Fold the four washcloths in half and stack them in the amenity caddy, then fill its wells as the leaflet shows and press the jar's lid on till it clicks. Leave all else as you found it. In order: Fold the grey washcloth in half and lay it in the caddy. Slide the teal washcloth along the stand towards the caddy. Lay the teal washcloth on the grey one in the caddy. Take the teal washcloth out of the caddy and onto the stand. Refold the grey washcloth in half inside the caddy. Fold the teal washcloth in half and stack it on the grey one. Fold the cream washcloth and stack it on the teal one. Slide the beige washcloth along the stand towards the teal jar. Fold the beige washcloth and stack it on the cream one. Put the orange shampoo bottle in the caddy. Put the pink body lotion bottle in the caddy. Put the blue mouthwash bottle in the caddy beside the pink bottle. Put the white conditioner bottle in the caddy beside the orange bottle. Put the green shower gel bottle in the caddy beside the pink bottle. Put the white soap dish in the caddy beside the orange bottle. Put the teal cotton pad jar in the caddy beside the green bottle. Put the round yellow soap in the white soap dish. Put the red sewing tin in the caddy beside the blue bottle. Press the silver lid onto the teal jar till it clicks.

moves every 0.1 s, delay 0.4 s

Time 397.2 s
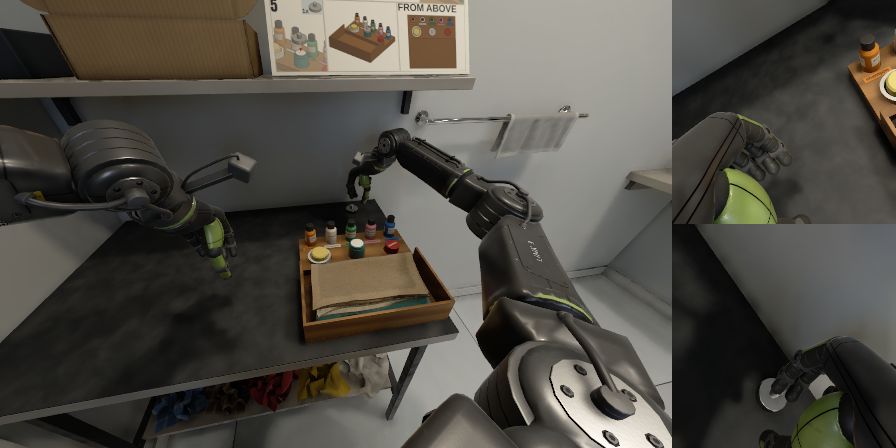C535 R514589416500600498443502582033t515523624i524571625m506571625r490540566l478539559e570554336 L450570321513599490533486406046t515484624i521423625m504422625r487422622l472420609e404506242 E467535

R498503505501501500500
hold
R500498499
hold
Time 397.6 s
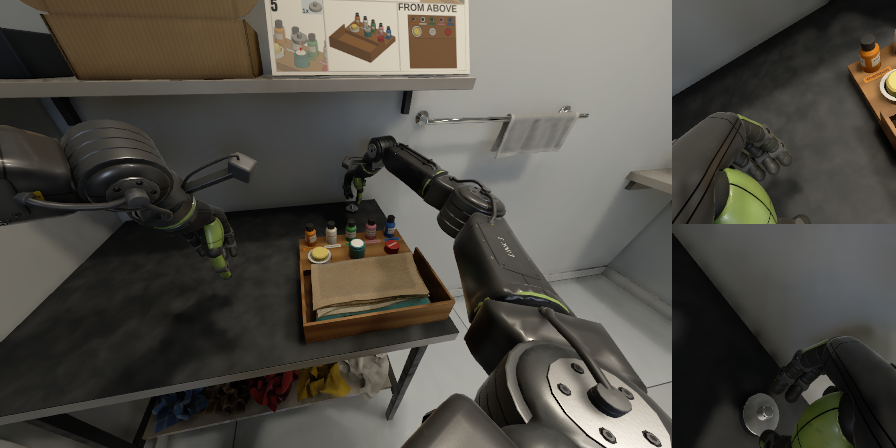C535 R512595425500600498449501586032t515523624i524571625m506571625r490540566l478539559e560556339 L451570320514599490533486407046t515484624i521423625m504422625r487422622l472420609e404506242 E467535

hold
hold
hold
hold
R500497498
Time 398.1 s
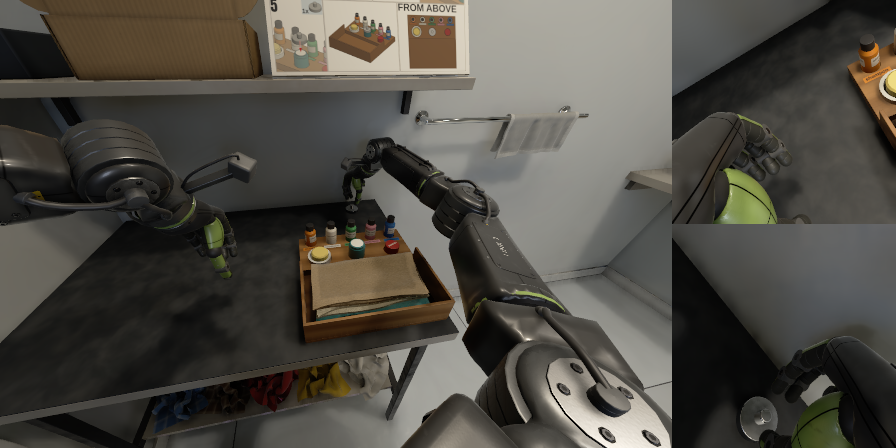C535 R511595425500600499449501586032t515523624i524571625m506571625r490540566l478539559e559556339 L451570320514599490533486407046t515484624i521423625m504422625r487422622l472420609e404506242 E467535

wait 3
R499501499t500502500i500499500
R499504499501500500500t500507499i500497500m500498500r500501498l501500499
R499506499t500503500i500496500m500496500r500501500l501500500
R500508498501500500500t500502500i500496500
R500509498i500499500m500501500r500500501
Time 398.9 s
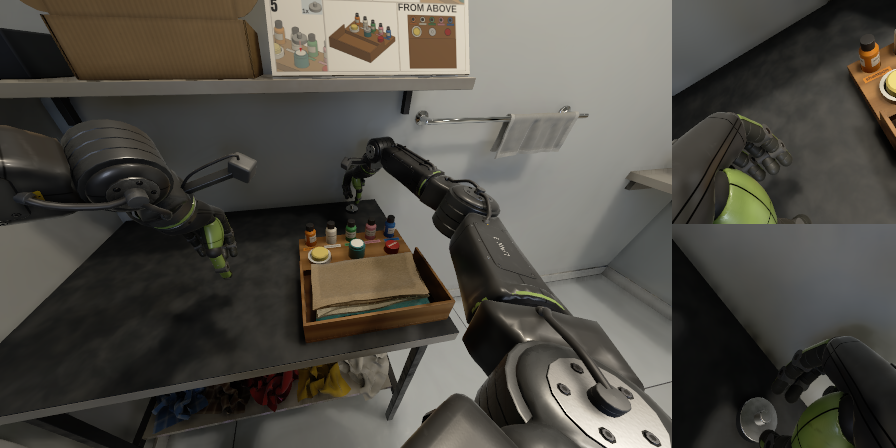C535 R511595425500600499449501586032t515523624i524571625m506571625r490540566l478539559e559556339 L451570320514599490533486407046t515484624i521423625m504422625r487422622l472420609e404506242 E467535

R500508499t500505499i500497499m500499499r500500499l500500499
R499505499t500501500i500499500m500499500r500499500l500499500
R499503498t500506498i499496499m500496499r500500499l500500499
R499501498t501509498i499495499m500494499r500500497l500500497
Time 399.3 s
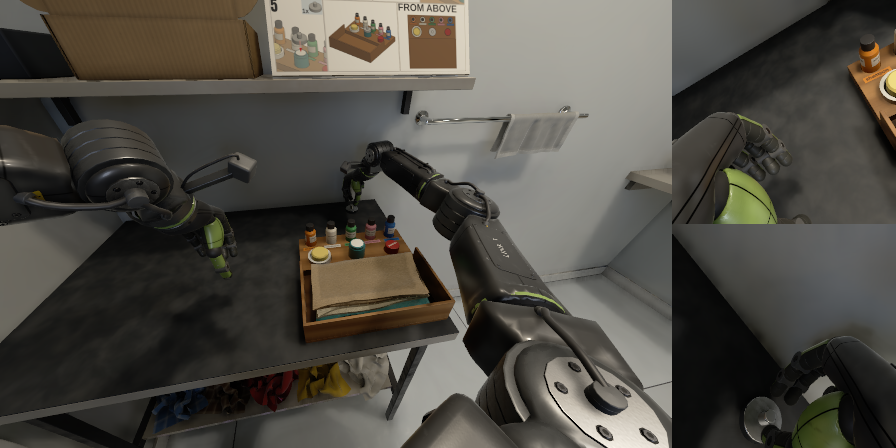C535 R511599425500600500449500586025t515527624i524567625m506568625r490541566l479540559e560558339 L451570320514599490533486407046t515484624i521423625m504422625r487422622l472420609e404506242 E467535

Rt500500501i500501500m500501500r500500501l500500501
Rt500502500i500499500m500500501r499500500l500500501
R500498499t499493502i501504501m500502502r500500502
Rt500502501i500498501m500497501r500500501l500500501
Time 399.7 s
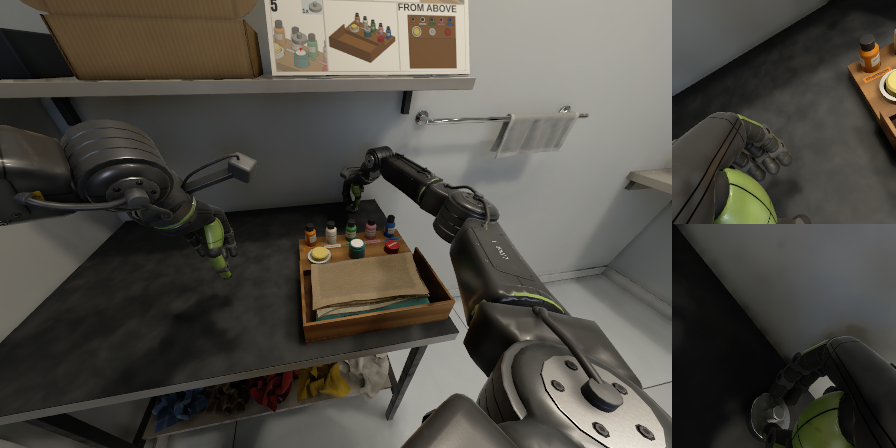C535 R511601425499600500449500586019t515531623i523564625m506566624r490540565l479539559e560559339 L451570320514599490533486407046t515484624i521423625m504422625r487422622l472420609e404506242 E467535

Ri500497501m500496500
Rt500505500m500495500
Rt500505500i500494500m500495500
Rt500505500i500494500m500495500
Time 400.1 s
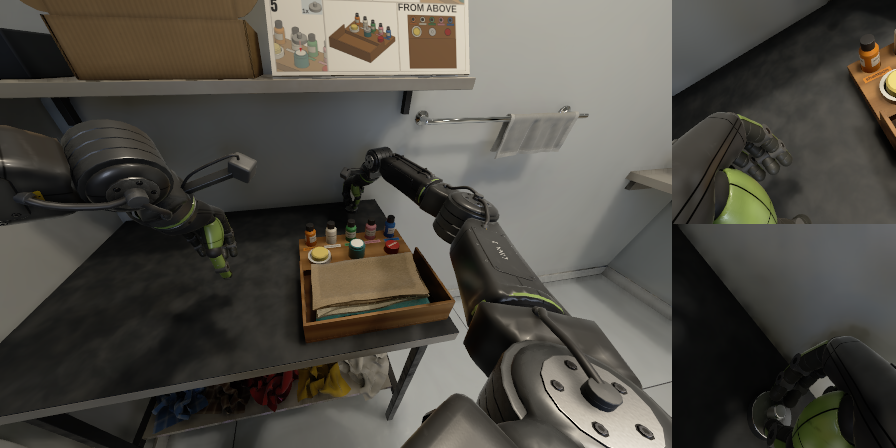C535 R511602425499600500449500586019t515531624i524564625m506565625r490540565l479539559e560559339 L451570320514599490533486407046t515484624i521423625m504422625r487422622l472420609e404506242 E467535

Ri500494500m500495500
Rt500503499i500497499m500498499
Rt501511495i499495497m500496497r500501498l500500498
Rt502519492i498492496m500493495r500500497l501500497
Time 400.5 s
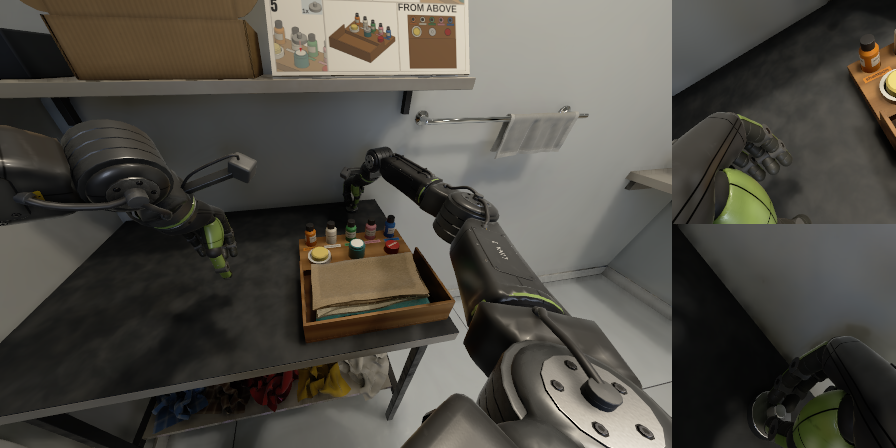C535 R511601425499600500449500586008t515536625i524559626m506560626r490540566l479539560e560559339 L451570320514599490533486407046t515484624i521423625m504422625r487422622l472420609e404506242 E467535

Rt502520492i498491496m500491496
Rr500500497l501501497
Ri498490496r500500497
Rm499491496l500500498
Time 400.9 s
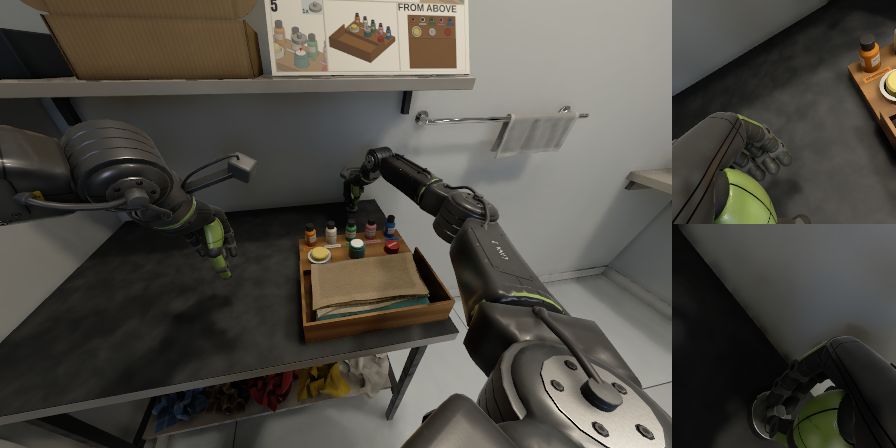C535 R511602425499600500449500586005t516538624i524557625m506559625r490540564l479539558e560559339 L451570320514599490533486407046t515484624i521423625m504422625r487422622l472420609e404506242 E467535

Rr500500497l500500498
hold
R500497498501500500500i498491497r500501497l500501498
R499491498503500500500
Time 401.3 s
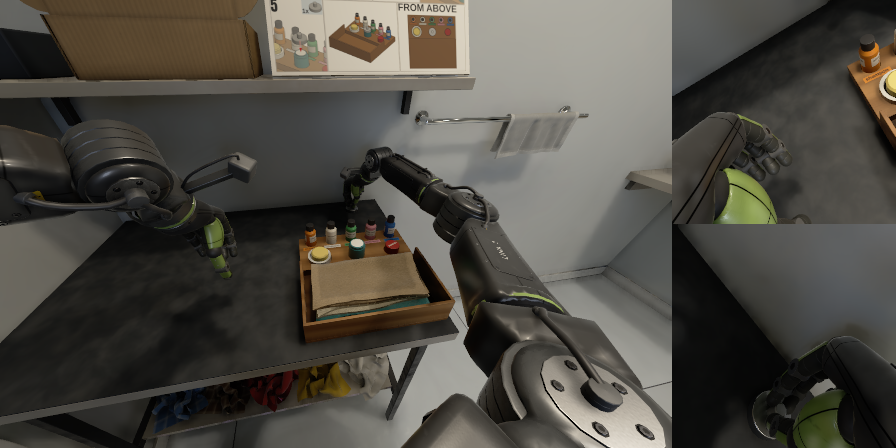C535 R511601425499600500449500586004t516539624i524557625m506558625r490540561l479540555e560559339 L451570320514599490533486407046t515484624i521423625m504422625r487422622l472420609e404506242 E467535

R499484497505500500500
R500479493r499501498l500501498
R501477488501499500500
R501477480500498500500e518491495
R501480474500496500500i498490496r500502499e523492492
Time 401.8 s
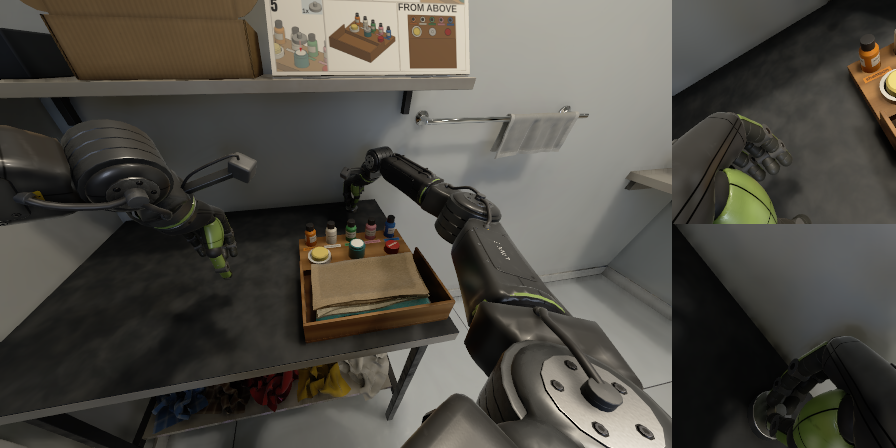C535 R511599425499600503449497586004t516539624i524557625m506558625r491541558l479541553e563558338 L451570320514599490533486407046t515484624i521423625m504422625r487422622l472420609e404506242 E467535

R502482470500495500500
R502483469500495500500
R502484470500494500500
R501485472499494500500
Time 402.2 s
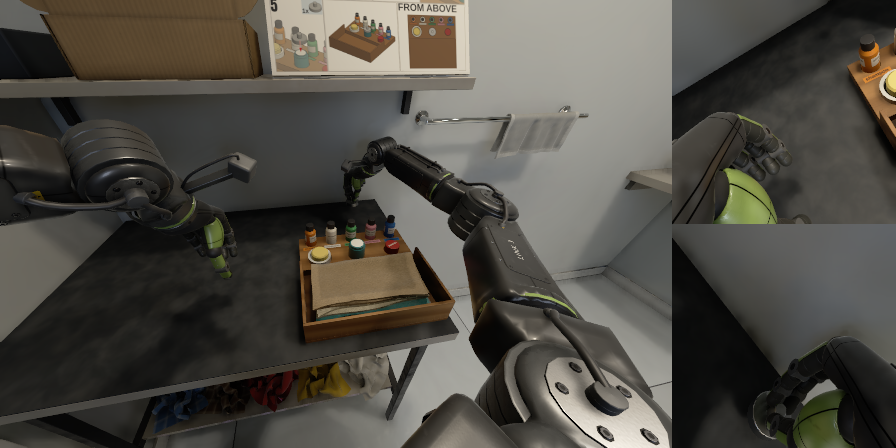C535 R512591419500600505447495585004t516539624i524557625m506558625r490542556l478541551e571555335 L451570320514599490533486407046t515484624i521423625m504422625r487422622l472420609e404506242 E467535

R501485472499493500500
R501485471500492500500
R502487471500491500500
R502489471499490500500
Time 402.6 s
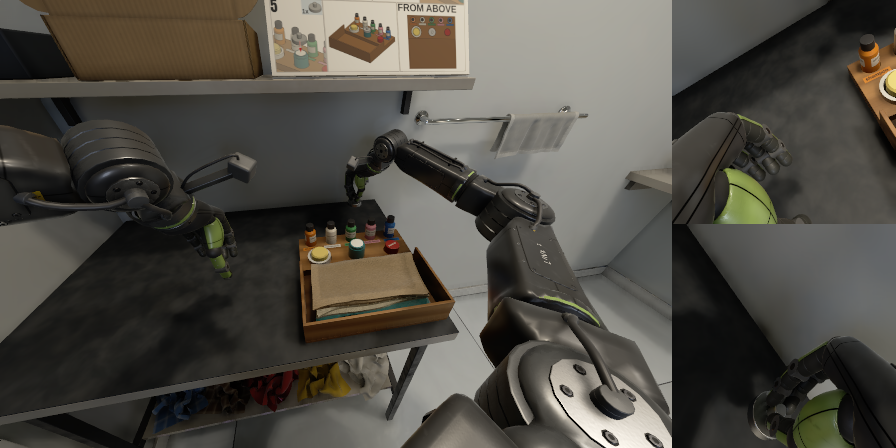C535 R513584406499600506440495580004t516539624i524557625m506558625r490543556l478541551e580554331 L451570321514599490533486407046t515484624i521423625m504422625r487422622l472420609e403506242 E467535

R502491470499490500500
R502494470500489500500
R503496470500487500500
R503497470499486500500
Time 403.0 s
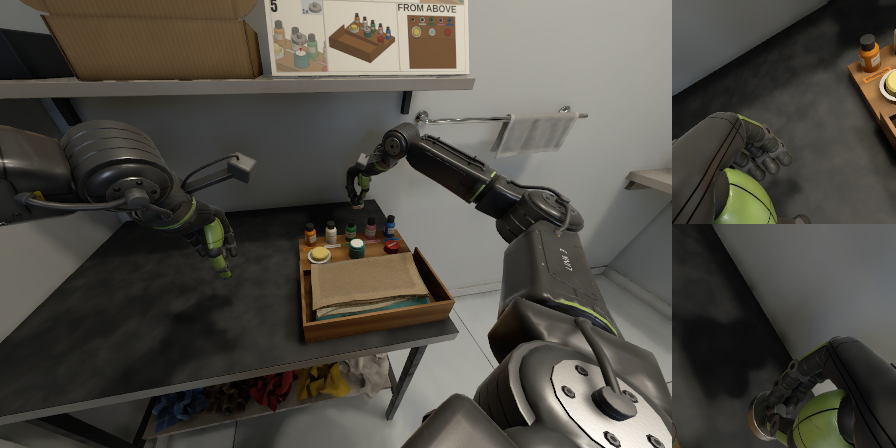C535 R514579394499600506431495572004t516539624i524557625m506558625r490543556l478541551e587553327 L450570321514599490533486407046t515484624i521423625m504422625r487422622l472420609e403506242 E467535

R502497470499485500500
R501498470500484500500
R500499472500484500500
R497500474500484500500
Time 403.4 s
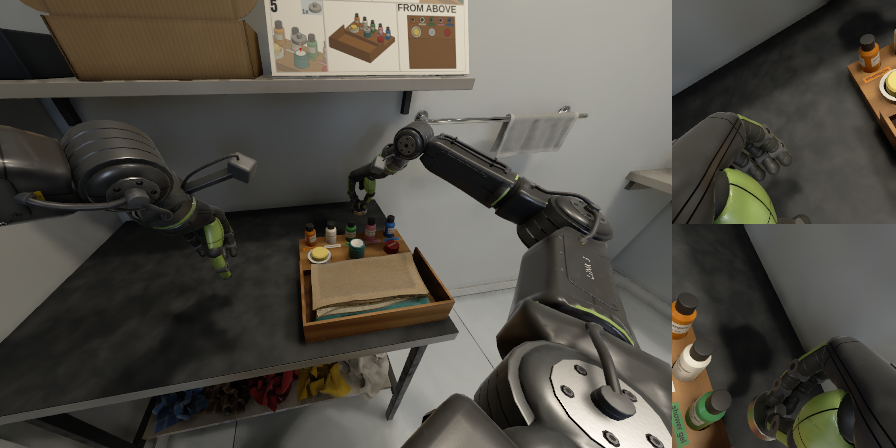C535 R515577382498600506419495559004t516539624i524557625m506558625r490543556l478541551e593554322 L450570321514599490533486407046t515484624i521423625m504422625r487422622l472420609e403506242 E467535

R495503475500485499500
R493506477500485499500
R494509482499487500500
R495511487499490500500
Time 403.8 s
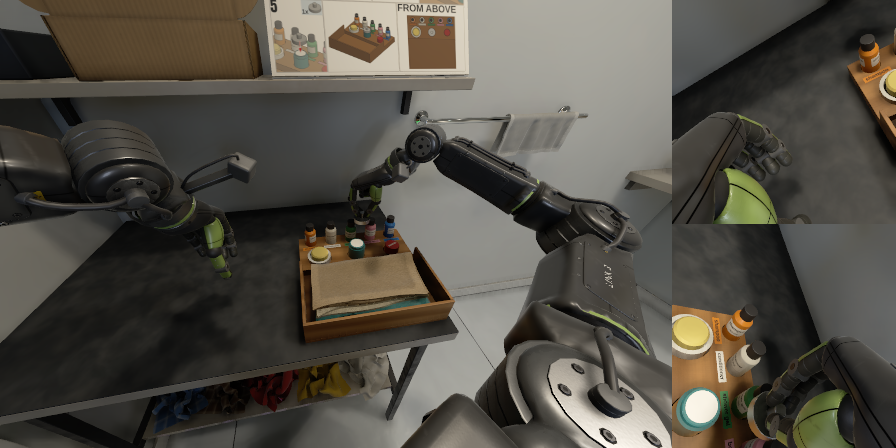C535 R516577370497600505408495539004t516539624i524557625m506558625r490543556l478541551e597554318 L450570321514599490533486407046t515484624i521423625m504422625r487422622l472420609e403506242 E467535

R497511491500493500500
R497510494500496500500
R499506497
hold
